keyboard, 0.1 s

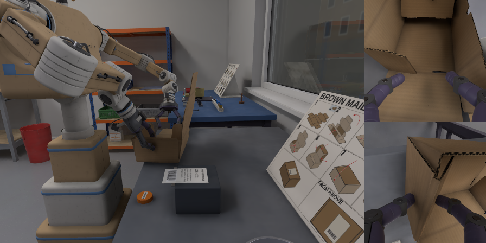R -117 285 769, 43 84 32, 1 -36 93, 27, tips 0 -22 146, 0 21 146. L -78 292 1020, -3 64 -77, -100 0 4, 60, tips 0 38 146, 0 -38 147. Base. Camera 364, -1 26 97, 100 3 0

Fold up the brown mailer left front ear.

R> r1 w1 x15 L> a1 f2
